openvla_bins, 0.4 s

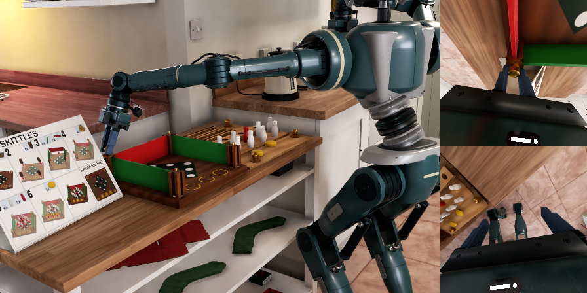R 472 -370 1945, 4 95 30, 89 -17 43, 110. L -344 9 1524, -26 96 5, 62 21 -76, 22. Base. Camera 1295, -4 -95 -30

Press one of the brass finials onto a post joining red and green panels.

128 128 128 128 128 128 255 128 128 128 128 127 129 99 128 128 128
